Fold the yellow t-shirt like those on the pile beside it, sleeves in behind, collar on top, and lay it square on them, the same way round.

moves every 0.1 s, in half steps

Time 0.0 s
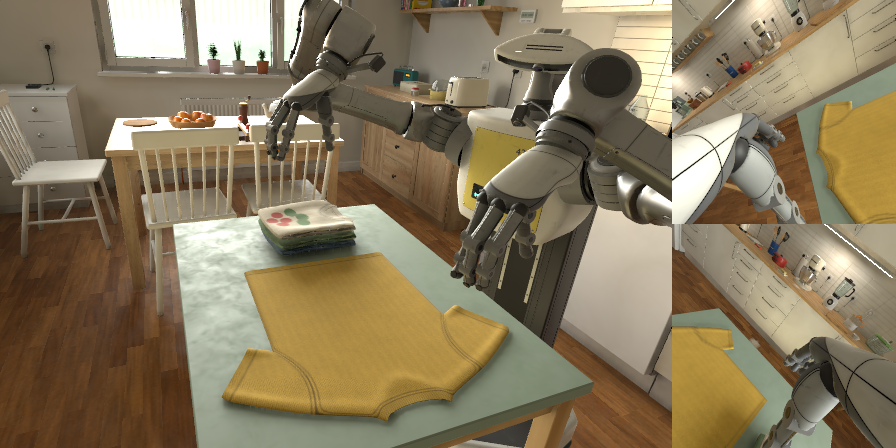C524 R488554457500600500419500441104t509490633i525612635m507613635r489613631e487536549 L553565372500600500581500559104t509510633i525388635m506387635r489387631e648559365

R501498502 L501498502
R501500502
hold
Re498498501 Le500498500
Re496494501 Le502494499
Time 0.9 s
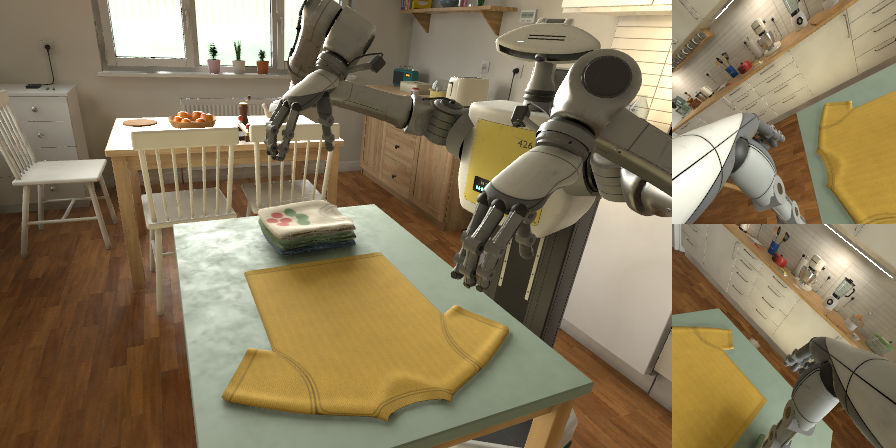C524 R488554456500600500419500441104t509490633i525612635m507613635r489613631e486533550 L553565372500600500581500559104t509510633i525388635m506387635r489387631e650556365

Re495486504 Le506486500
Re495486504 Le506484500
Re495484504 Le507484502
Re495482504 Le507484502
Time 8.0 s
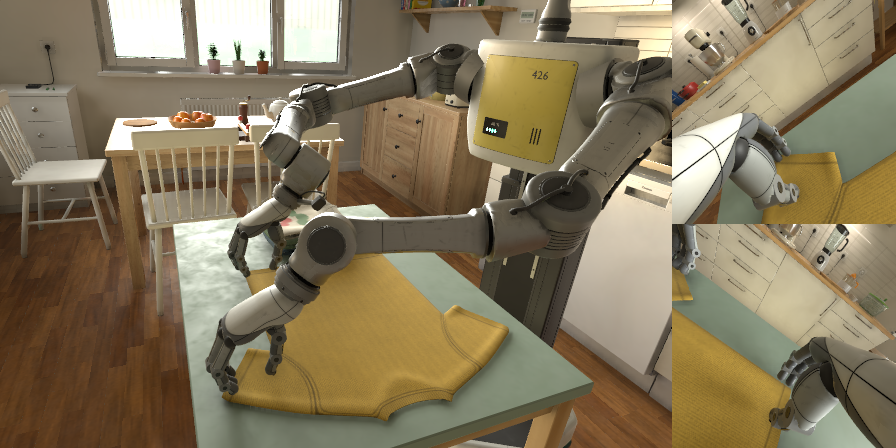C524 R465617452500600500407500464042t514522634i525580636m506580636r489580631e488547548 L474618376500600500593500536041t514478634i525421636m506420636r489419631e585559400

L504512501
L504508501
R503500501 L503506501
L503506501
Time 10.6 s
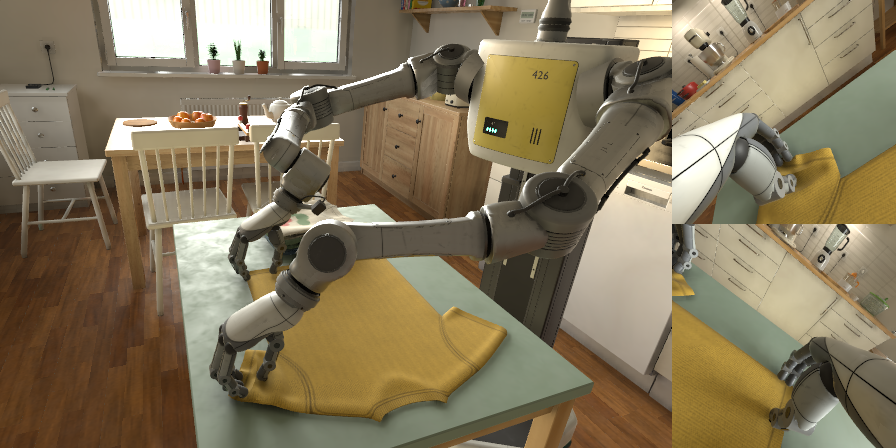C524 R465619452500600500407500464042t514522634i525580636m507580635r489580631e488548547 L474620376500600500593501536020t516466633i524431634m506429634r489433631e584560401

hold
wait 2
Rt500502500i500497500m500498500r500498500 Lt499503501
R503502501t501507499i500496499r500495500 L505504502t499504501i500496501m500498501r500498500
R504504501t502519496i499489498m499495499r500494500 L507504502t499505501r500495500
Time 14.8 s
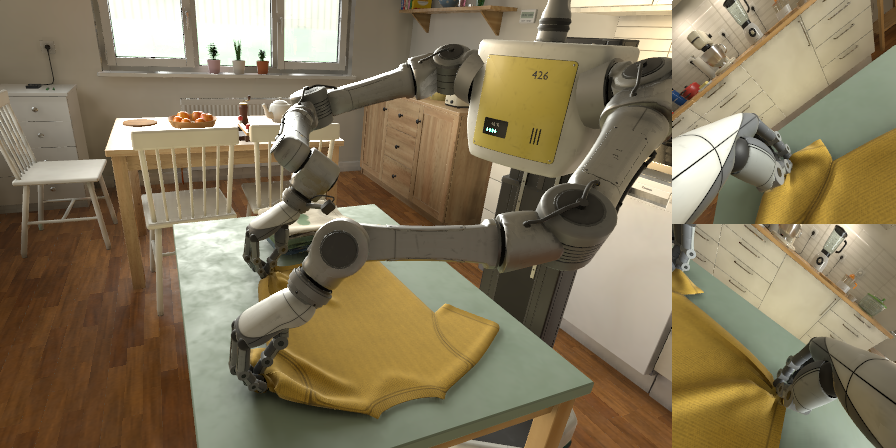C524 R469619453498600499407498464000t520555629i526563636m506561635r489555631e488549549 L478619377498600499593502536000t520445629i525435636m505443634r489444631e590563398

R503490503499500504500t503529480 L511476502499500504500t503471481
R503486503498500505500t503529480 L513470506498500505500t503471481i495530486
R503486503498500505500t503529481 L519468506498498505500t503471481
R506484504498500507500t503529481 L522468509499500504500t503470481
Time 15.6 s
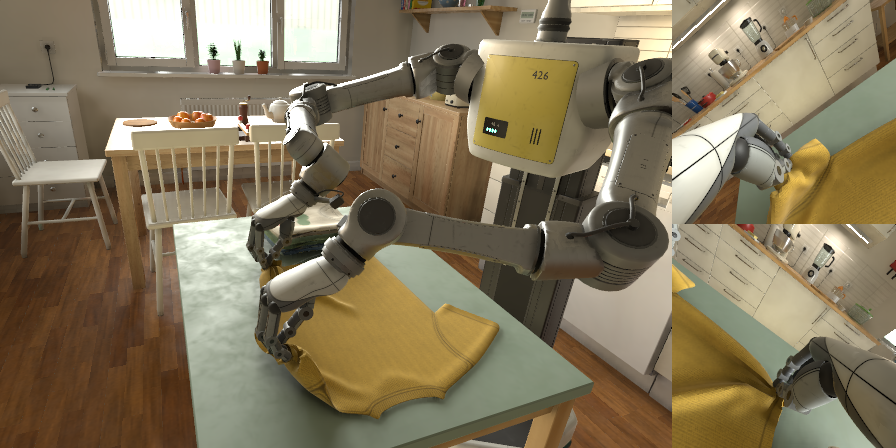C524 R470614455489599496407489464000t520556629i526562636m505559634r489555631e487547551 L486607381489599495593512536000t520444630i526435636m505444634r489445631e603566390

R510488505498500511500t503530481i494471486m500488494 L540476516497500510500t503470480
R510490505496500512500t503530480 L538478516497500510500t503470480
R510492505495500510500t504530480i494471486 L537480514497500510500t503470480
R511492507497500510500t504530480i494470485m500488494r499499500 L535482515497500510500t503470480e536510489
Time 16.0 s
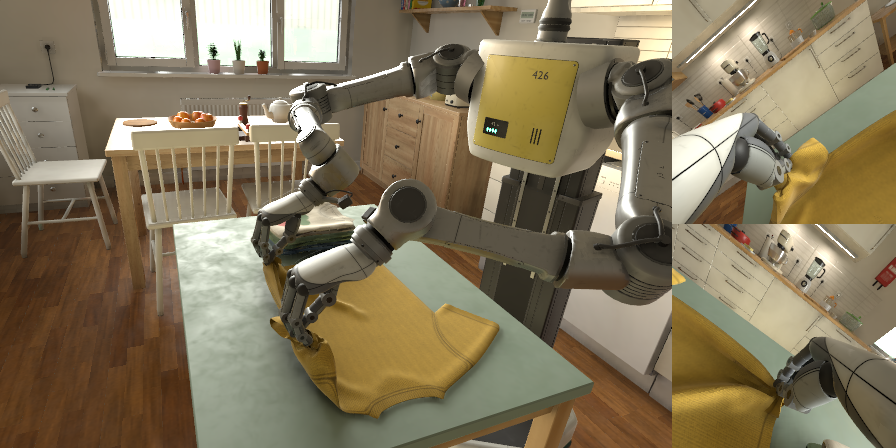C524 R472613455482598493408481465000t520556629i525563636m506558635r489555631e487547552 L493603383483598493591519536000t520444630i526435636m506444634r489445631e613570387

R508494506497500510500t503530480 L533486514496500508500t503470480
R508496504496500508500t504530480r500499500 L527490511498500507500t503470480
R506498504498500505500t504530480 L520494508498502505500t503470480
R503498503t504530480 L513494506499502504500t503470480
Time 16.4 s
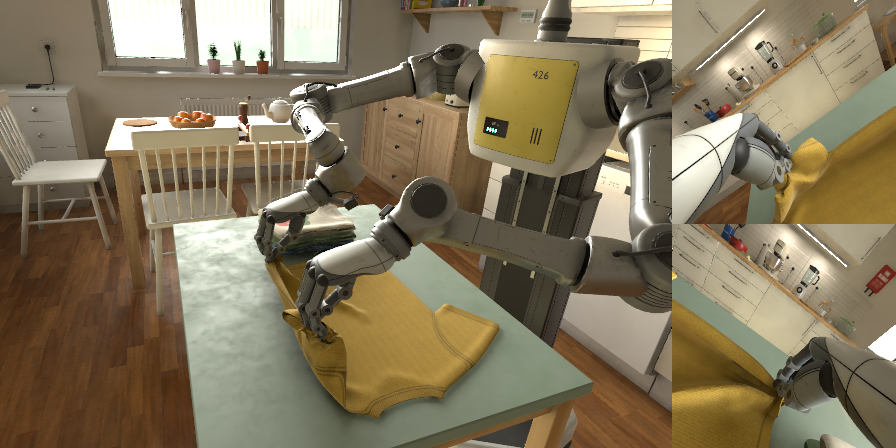C524 R473612456477597491410475465000t520557629i526562636m507559635r489554631e487547553 L498600386477597491590525535000t520444630i526435636m506444634r489445631e619572385

R503498501501500502500t504530480 Lt504470480
R503498501t504530480i493470485r500499500 L503498501500500500500t504470480
Rt504530480 Lt504470480
Rt504530480m498487493 Lt504470480
Rt504530480 Lt504470480
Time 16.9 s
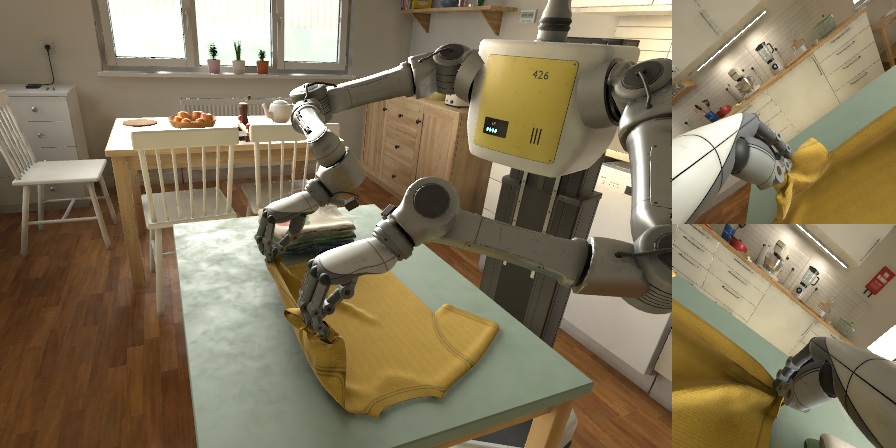C524 R473612456476597491410475465000t520557630i527562636m507559635r489553631e487547553 L499600386476597491590525535000t520444630i527435636m506444634r489445631e620573385

Rt504530479 Lt504470480
Rt503529480 Lt504470480
Rt503529480m501491495 L501498502t504470480i494531486
Rt503529480 Lt504470480m500511494
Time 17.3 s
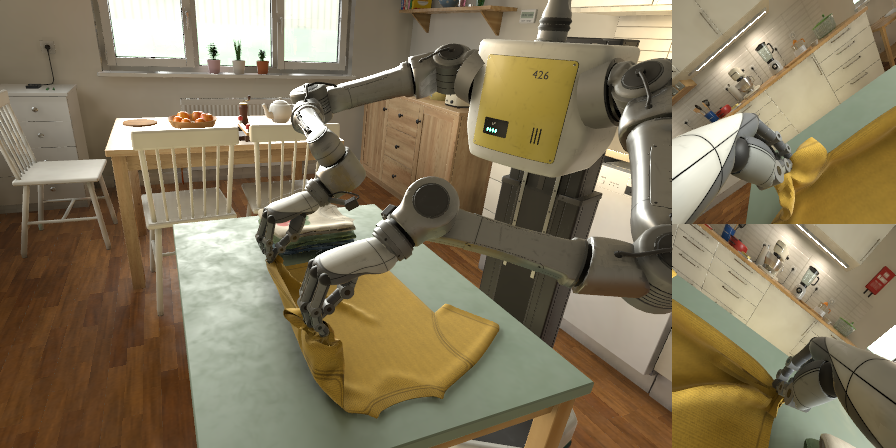C524 R473612456476597491410475465000t520557629i527562636m505555633r489553631e487547553 L499600386477597491590525535000t520444630i526435637m506444634r489445631e620573385

Rt503529480 Lt504470480
Rt503528481 Lt504470480i494531485r500501500
Rt503528481 Lt504470480
Rt503528481 Lt504470480
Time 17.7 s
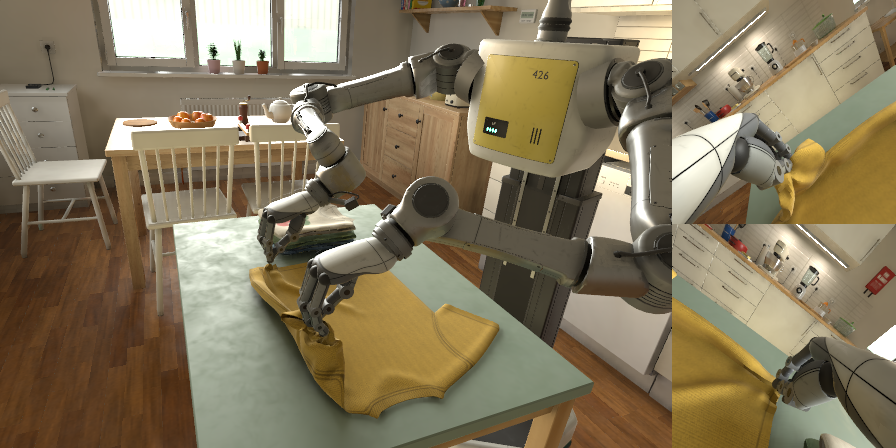C524 R473612456476597491410475465000t520559629i527562636m506548629r489553631e487547553 L498600386477597491590525535000t520445630i526435637m506444634r489446631e620573385

Rt503527481r500502500 Lt504470480
Rt503527481 Lt504470480
Rt503527481 Lt504470480
Rt505523484i493473487m500499500 Lt504470480
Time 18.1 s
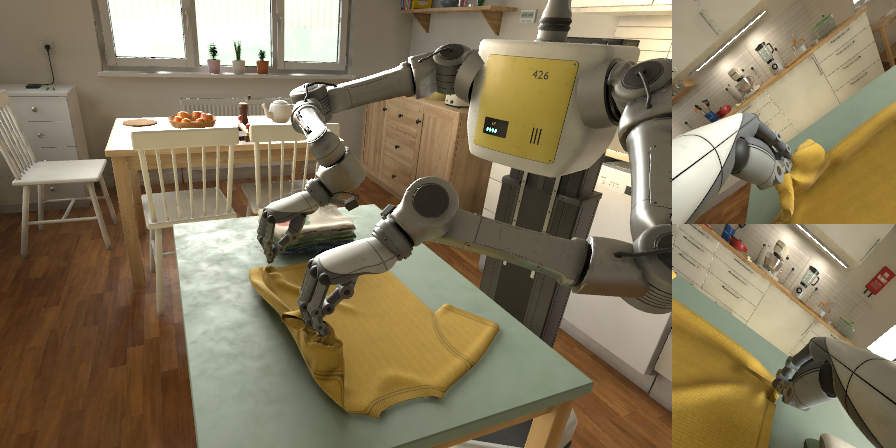C524 R473612456476597491410475465000t520559629i527562636m506548629r489555631e487547553 L498600386477597491590525535000t520445630i526435637m506444634r489446631e620573385

Rt504516489i494477490m500501501 Lt504470480
R500496500499500498500t503512491i495480492m500503502r500501500 Lt504470480
R499494496501500496500t500500498i499486496m500505503r500502500 Lt504470480
R494490494503500490500t497485503i503496500m501511505r500506500 Lt504470480
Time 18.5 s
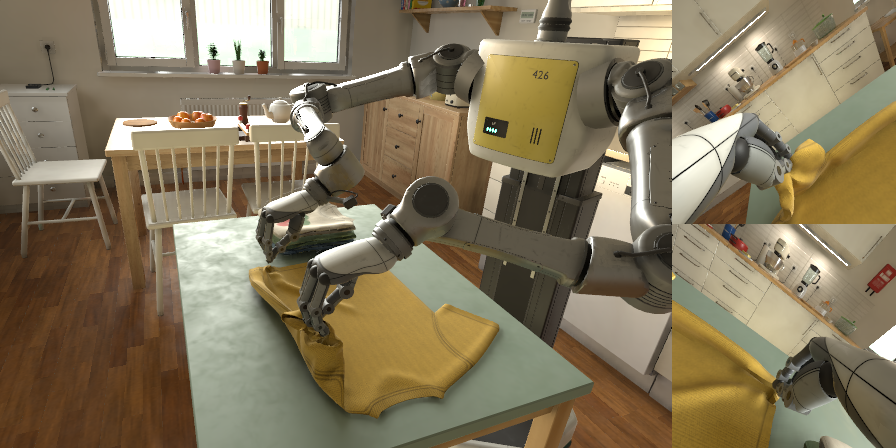C524 R472611456479597492409477465000t520555629i527561637m506550631r489556631e487547553 L498600386477597491590525535000t520445630i526435637m506444634r489446631e620573385

R492486490507500485500t496481504i500502501m501511505 Lt504470480
R488480485508500480500t497482503i500505501m500511503r500506500 Lt504470480
R485478482508502476500t498489502m500505501r500503500 Lt504470480
R482478481510502473500t499494501i500504499m500505500r500504500 Lt504470480
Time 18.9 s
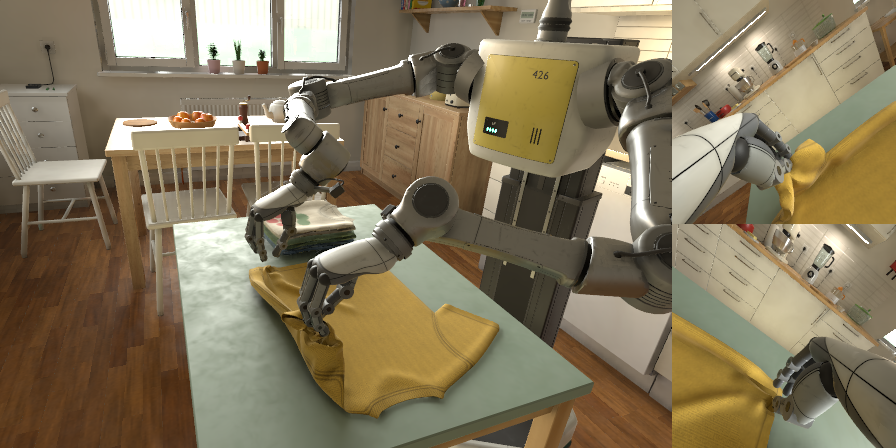C524 R470608453494600498407494465011t516536632i526565638m506562635r489563631e486543550 L498600386477597491590525535000t520445630i526435637m506444634r489446631e620573385

R481480477511500471500t500498501i499501499 Lt504470480
R480482475509500471500t499496501i499504499m500506500r500506500 Lt504470480
R480484475510500473500t500499500i499502499m500502500r500502500 Lt504470480
R481488477508500474500t499496500i500504499m500505500r500505500 Lt504470480
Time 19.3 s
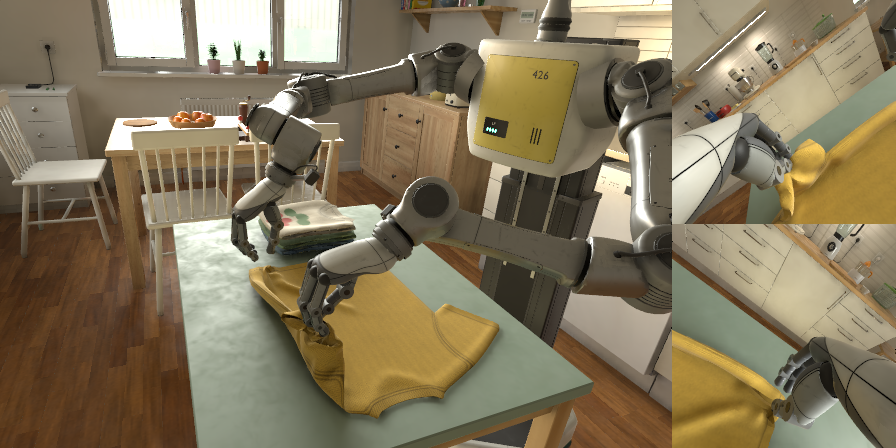C524 R466605447515599506408516465018t516533633i525568636m507567635r489567631e486540542 L498600386477597491590525535000t520445630i526435637m506444634r489446631e620573385

R479492478508500476500t500499500i500501499m500501500r500502500 Lt504470480
R480500480508500476500t499496501i500504500m500505500r500505500 Lt504470480
R482504479510500473500t500499501i500501500m500502500r500502500 Lt504470480
R483508483510500473500t499497501i500504500m500504500r500504500 Lt504470480
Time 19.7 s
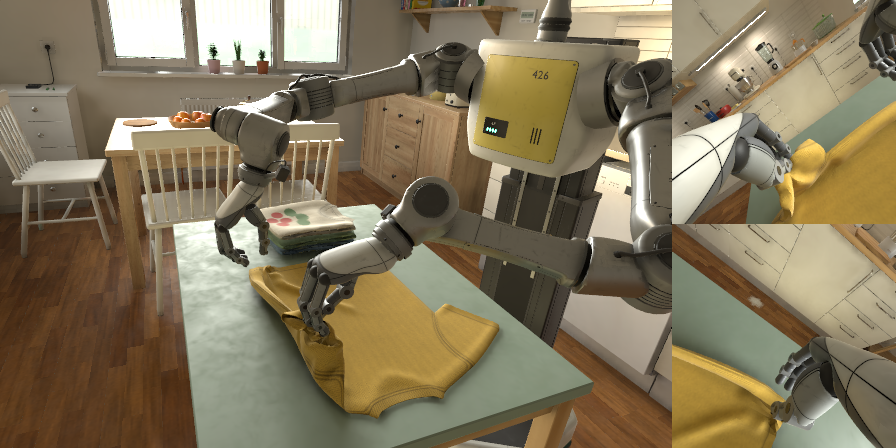C524 R463605443534593513413536467025t515530634i525571636m507571635r489571631e488540532 L498600386477597491590525535000t520445630i526435637m506444634r489446631e620573385

R486512484510500475500t500500501i500501500m500501500r500501500 Lt504470480
R486514486509500478500t499497500i500504500m500504500r500504500 Lt504470480
R489516487507500478500t500500499i500499500m500499500r500499500 Lt504470480
R492518490506500481500t500497499i500503500m500503500r500503500 Lt504470480
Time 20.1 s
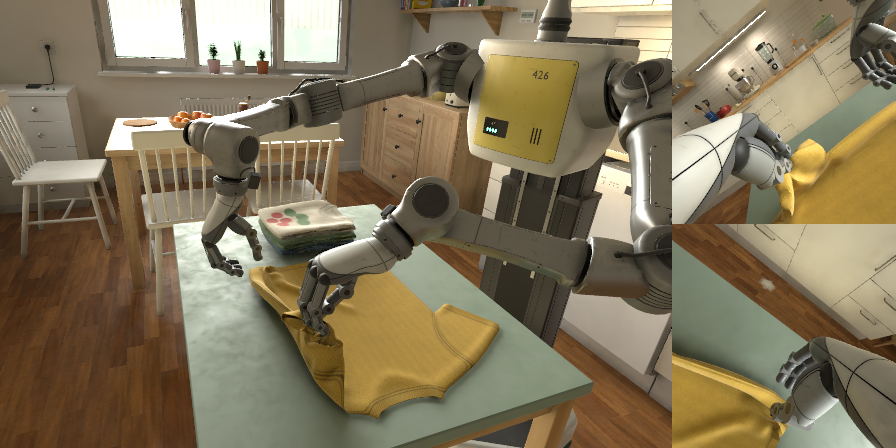C524 R461608440550585519421553470028t515529634i525573635m507573635r489574631e493540518 L498600386477597491590525535000t520445630i526435637m506444634r489446631e620573385

R495520493505500485500t499497500i500503500m500503500r500503500 Lt504470480
R501520496504500488500 Lt504470480
R504520499506500492500 Lt504470480
R506518500504500494500 Lt504470480
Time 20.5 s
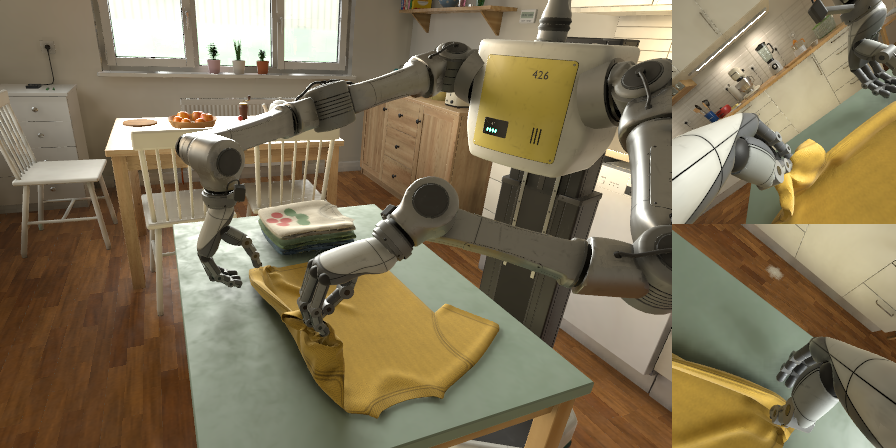C524 R460613438557579522426561472035t514525634i525576635m507576635r489577631e500540506 L498600386477597491590525535000t520445630i526435637m506444634r489446631e620573385

R508516504502500495500 Lt504470480
R508510506501500496500 Lt504470480
R509506507 L501498502t504470480
R509502507502500499500 Lt504470480
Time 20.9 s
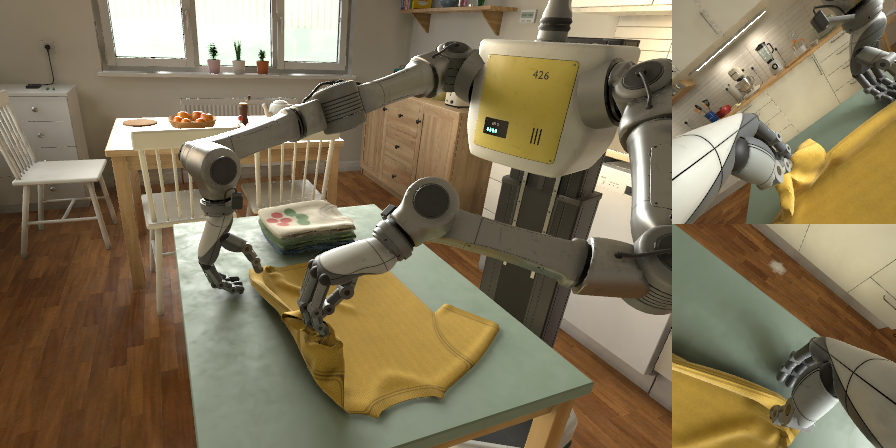C524 R461616438560577523428564472035t514525634i525576635m507576635r489577631e505539498 L499600386477597491590525535000t520445630i526435637m506444634r489446631e620573385

R507500508e518490479 Lt504470480
R510496505500500500500e507492489 Lt504470480
Lt504470480
Lt504470480
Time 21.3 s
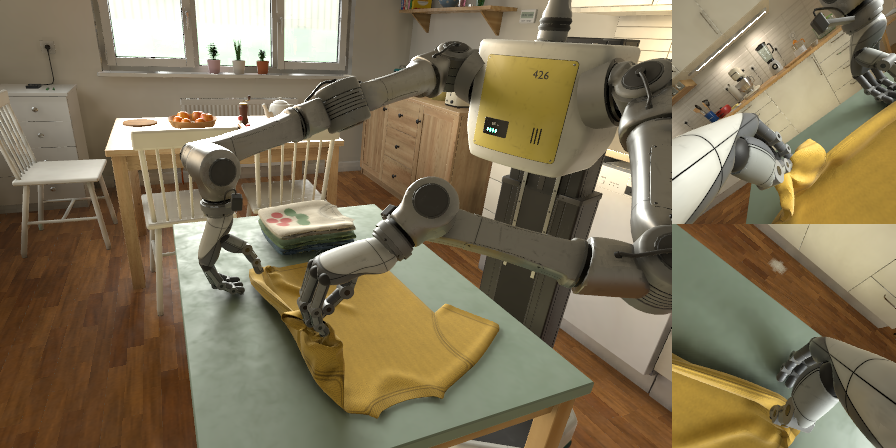C524 R461616438560577523428564473035t514525634i525576635m507576635r489577631e507538495 L498600386476597491590525535000t520445630i526435637m506444634r489446631e620572385

Lt504470480
Lt504470480
Lt504470480
Lt504470480
Re493508515 Lt504470480
R512496509 Lt504470480
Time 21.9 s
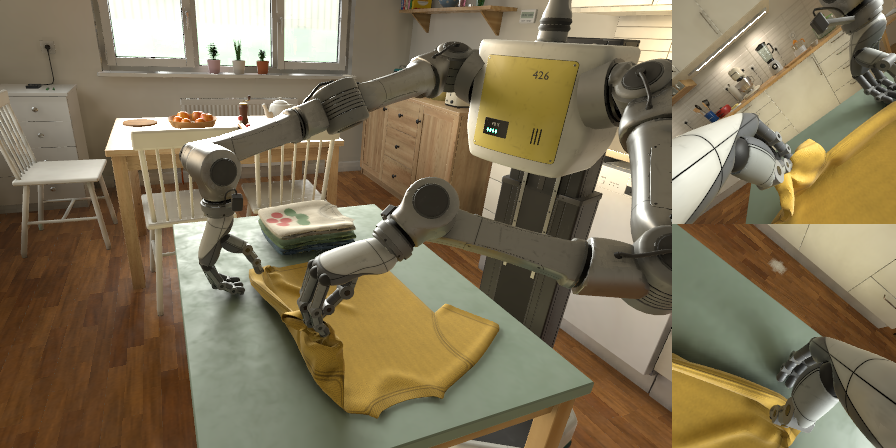C524 R461616438560577523428564473035t514525634i525576635m507576635r489577631e506538497 L499600386476597491590525535000t520445630i526435637m506444634r489446631e620573385

R515496512 Lt504470480
R517496513e483522540 Lt504470480
R522496513498500501500e481516536 Lt504470480
R522496513 Lt504470480
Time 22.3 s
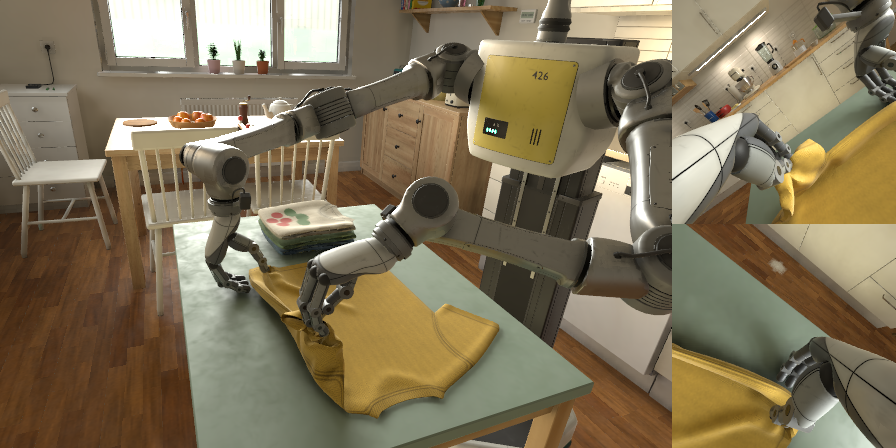C524 R464616440559577523428563472035t514525634i525576635m507576635r489577631e500544507 L498600386477597491590525535000t520445630i526435637m506444634r489446631e620573385

R522496515498500501500 Lt504470480
R522496515 Lt504470480
R519496519 Lt504470480
R518496519500500500500 Lt504470480
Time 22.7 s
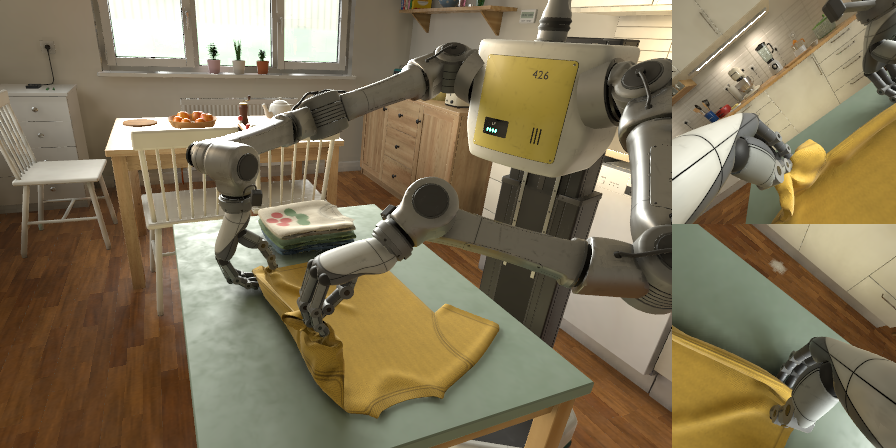C524 R468615443559578522427563472035t514525634i525576635m507576635r489577631e496547516 L498600386477597491590525535000t520445630i526435637m506444634r489446631e620573385

R516496520501500502500 Lt504470480
R513494519499500503500 Lt504470480
R510496516 Lt504470480
R506498511 Lt504470480
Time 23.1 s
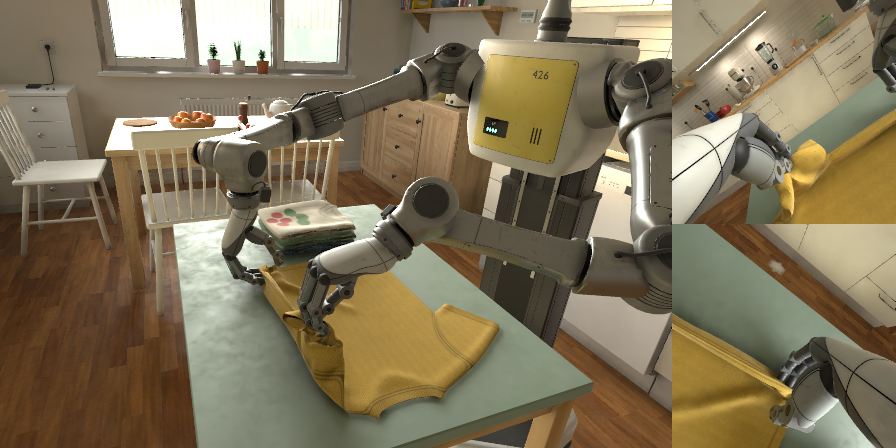C524 R470615446557579522426561472035t514525634i525576635m507576635r489577631e494549523 L498600386477597491590525535000t520445630i526435637m506444634r489446631e620573385

R504498505 Lt504470480
Lt504470480
Lt504470480
Lt504470480
Lt504470480
Lt504470480
Rt500501500i500498500m500499500r500498500 Lt504470480
R503498503499500503500 Lt504470480
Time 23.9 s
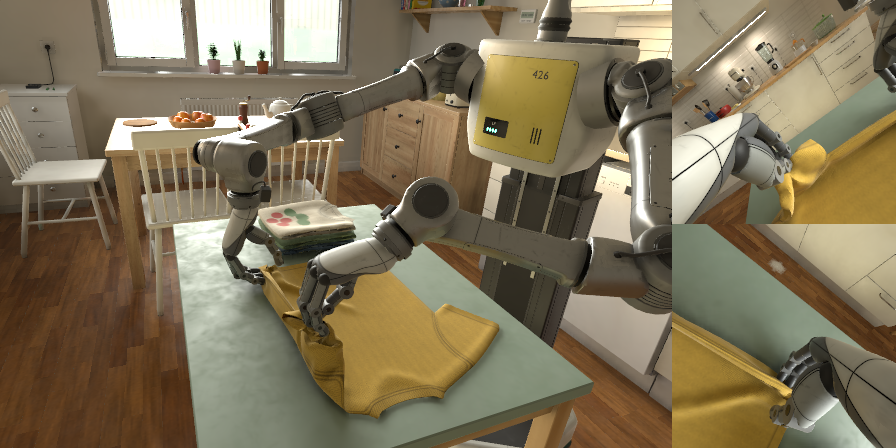C524 R470615446558579522426562472034t514526634i525575635m507576635r489576631e494549523 L498600386477597491590525535000t520445630i526435637m506444634r489446631e620573385

R503498503498500507500t500502500m500498500r500498500 Lt504470480
R501500504496500512500t500504499i499498499m500499500r500496500 Lt504470480
R501500504495500515500t501511498i499495499m500498500r500495500 Lt504470480
R501500504493500515500t500502500i500498500m500497500r500498500 Lt504470480
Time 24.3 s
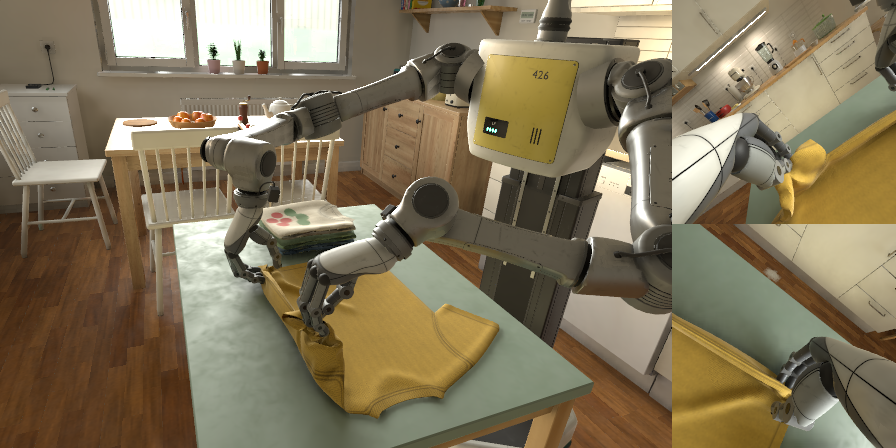C524 R470616447550584519421554470024t516532633i524572635m507574635r489572631e493549527 L498600386477597491590525535000t520445630i526435637m506444634r489446631e620573385

R501500502493500517500t500503500i500499500m500499500r500497500 Lt504470480
R501502502495500517500t500509498i500494499m500496499r500497500 Lt504470480
R501502502495500515500t500500501i500498500m500498500r500498500 Lt504470480
R501502502495500510500t499500500i500501500m500499500r500498500 Lt504470480
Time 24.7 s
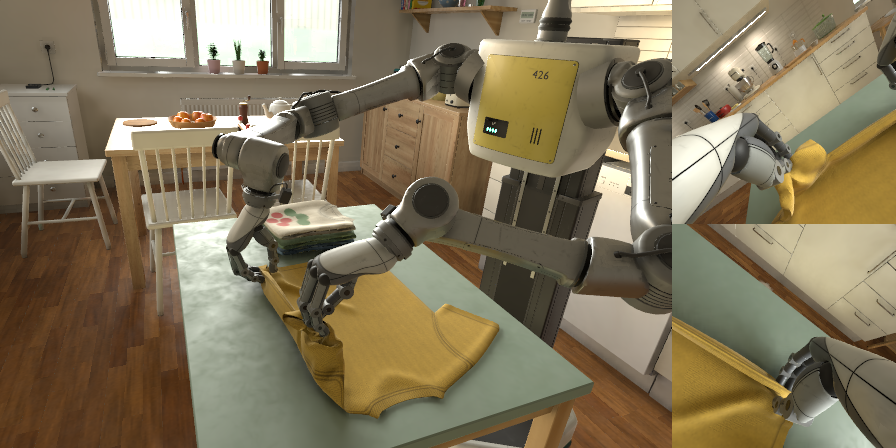C524 R469617447540590516416543468018t516536633i525568635m507571635r489569631e491550532 L498600386477597491590525535000t520445630i526435637m506444634r489446631e620573385

R503500501494500508500t500503499i500499500m500498500r500497500 Lt504470480
R501500502497500510500t500499501i500500501m500499501r500498500 Lt504470480
R501500502497500510500t500501501i500498501m500496501r500496500 Lt504470480
R501500502497500510500t500500501i500497500m500496500e502508506 Lt504470480
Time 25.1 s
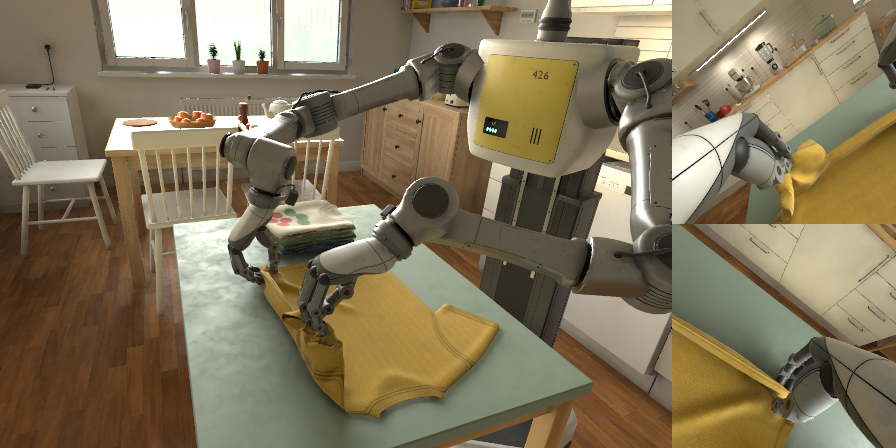C524 R469617447534593513413537467017t516535634i525569636m507568636r489566631e491550534 L498600386477597491590525535000t520445630i526435637m506444634r489446631e620573385

R501500504496500508500t501504500i500495500m500494500r500496500 Lt504470480
R501498502496500508500t501504500i500495500m500494500r500497500 Lt504470480
R501498502498500507500t501504500i500496500m500495500r500496500 Lt504470480
Rt501504500i500495500m500494500r500495500 Lt504470480
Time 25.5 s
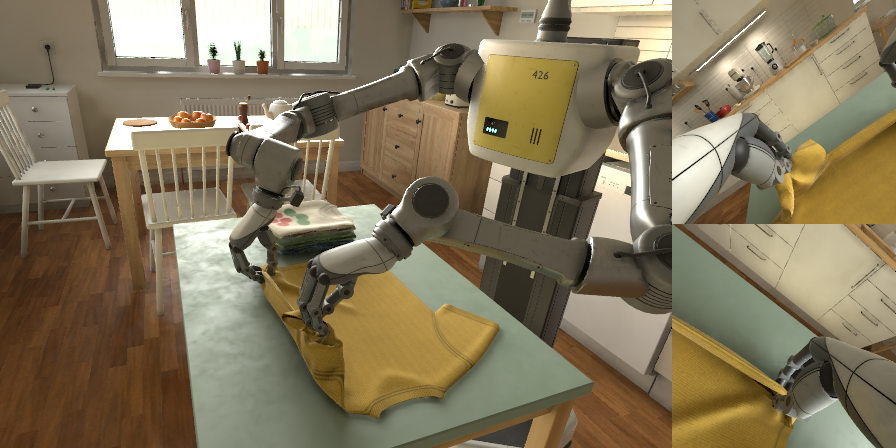C524 R469617447530595512412532466007t517539634i525563635m507562636r489562631e491551536 L498600386477597491590525535000t520445630i526435637m506444634r489446631e620573385

R503498501499500503500t501504500i500495500m500494500r500495500 Lt504470480
Rt501504500i500495500m500494500r500495500 Lt504470480
Rt501504500i500494499m500494499r500495500 Lt504470480
Rt501505500i500494500m500493499r500495500 Lt504470480
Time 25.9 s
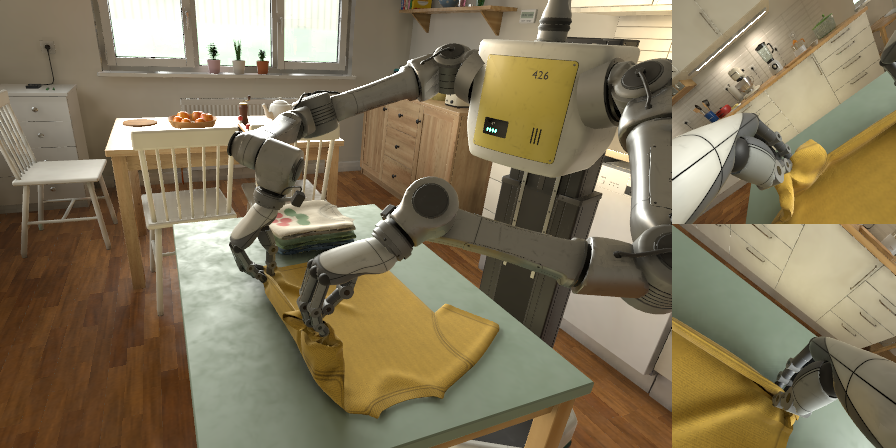C524 R469617447529595511411531466000t517541635i525558636m507556636r489555632e491551536 L498600386477597491590525535000t520445630i526435637m506444634r489446631e620573385

Rt501507499i500494499r500496500 Lt504470480
Rt500502499i499493499 Lt504470480
Rt502514496i498493498m499494497 Lt504470480
Rt503524491i497488495m499492495 Lt504470480
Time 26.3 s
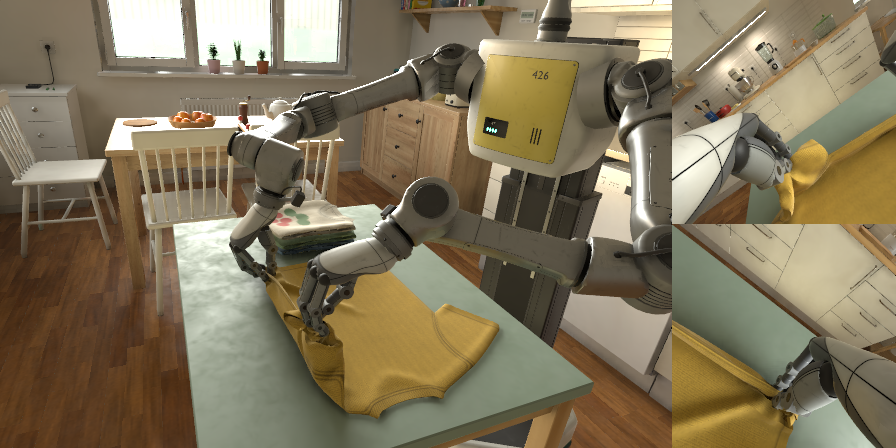C524 R469617447529595511411531466000t517539636i525554636m507554637r489552632e490551537 L498600386477597491590525535000t520445630i526435637m506444634r489446631e620573385

Rt504533486i496485493m499490494 Lt504470480
Rt504532486i496485493 Lt504470480
Rt504531487 Lt504470480
Rt504531487 Lt504470480
Rt504531487 Lt504470480
Rt504531487 Lt504470480
Rt504531487 Lt504470480
R501496502499500503500t504531487 Lt504470480
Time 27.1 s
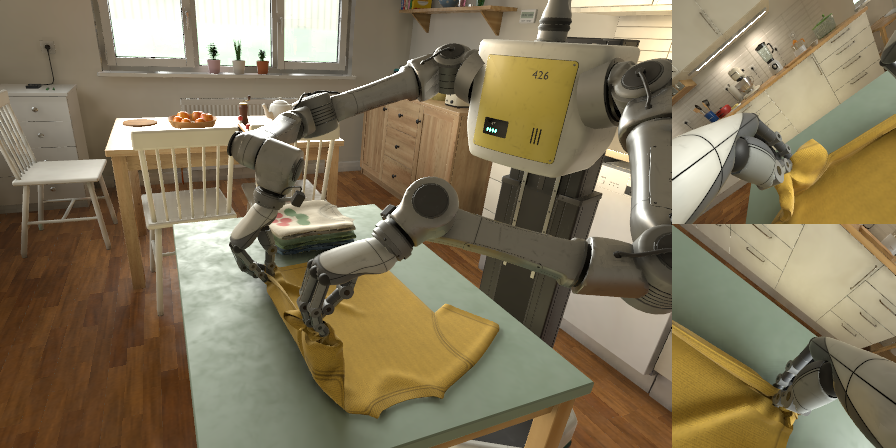C524 R469617447529595511411531466000t517542635i525555636m508556637r489552632e491551536 L498600386477597491590525535000t520445630i526435637m506444634r489446631e620573385

R501492502498500505500t504531487 L503496501t504470480
R501486502496500508500t504531487 L505494502499500503500t504470480
R503482501495500510500t504530487 L505494502t504470480
R504478501496500512500t504530487 L505494502499500503500t504470480
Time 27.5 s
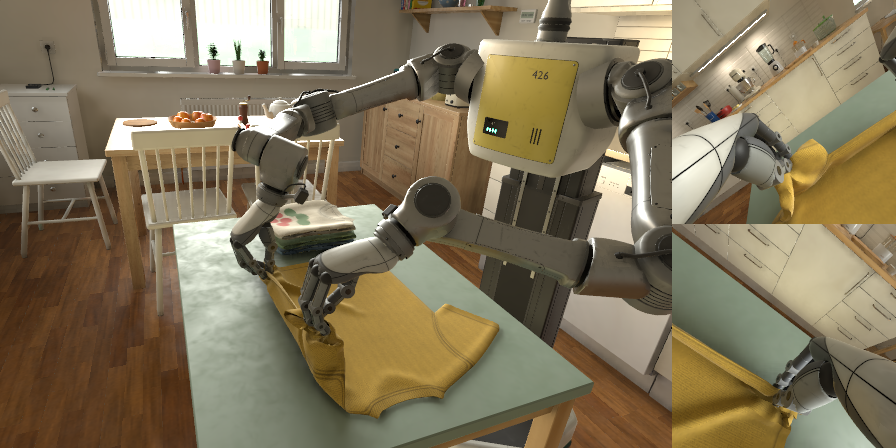C524 R468615447524597509410525465000t517542635i526555636m508556637r489552632e490550538 L499600386476597491590526535000t520445630i526435637m506444634r489446631e621573385

R503478501495500515500t504530487 L505492502499500503500t504470480
R503476503495500515500t504530487 L508492504499500504500t504470480
R506474504494500513500t504530487 L508492504499500504500t504470480
R510474505495500515500t504530487 L508492504498500505500t504470480
